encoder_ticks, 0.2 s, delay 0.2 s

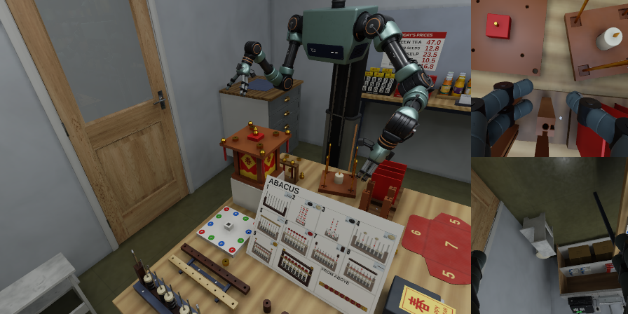R joints 16 0 126 0 -107 -90, 542 -238 378, 56 0 -83, 0 100 0, 126, tips 0 -75 146, 12 74 147, -12 74 147. L joints 12 48 69 67 -86 4, 468 507 185, 11 -32 -94, -94 -35 1, 33, tips 0 26 145, 12 -25 147, -12 -25 147. Torso joints 935. Base. Camera 1302 937 795, -45 -73 -52, -82 56 -8
2229,2053,3477,2052,830,1027,126,0,-75,146,12,74,147,-12,74,147,2180,2597,2837,2805,1065,2093,33,0,26,145,12,-25,147,-12,-25,147,935,0,0,2048

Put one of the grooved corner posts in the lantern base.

2229,2055,3477,2054,830,1029,126,0,-75,146,12,74,147,-12,74,147,2213,2603,2722,2812,1073,1966,34,0,26,146,12,-25,147,-12,-25,147,935,0,0,2048
